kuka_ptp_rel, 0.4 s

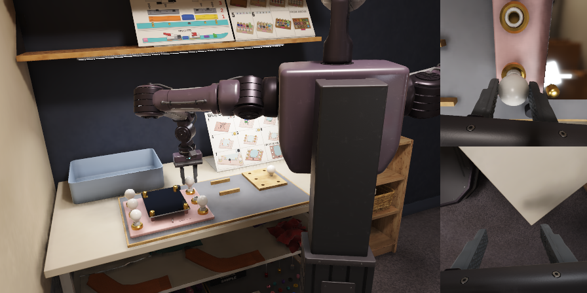R joints 102 46 -117 105 -70 4 66, 462 -217 921, 0 0 -100, 99 -14 0, 69. L joints 53 88 -74 97 -69 -4 122, 367 492 861, 0 0 -100, -40 92 0, 38. Torso joints 762. Base. Camera -868 169 1459, 93 14 -34, 14 -99 -4

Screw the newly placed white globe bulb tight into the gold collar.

L: PTP_REL {A1 -1.07, A2 -0.09, A3 1.11, A4 -0.19, A5 -0.11, A6 0.11, A7 -50.97}
L: GRIP(35.5)
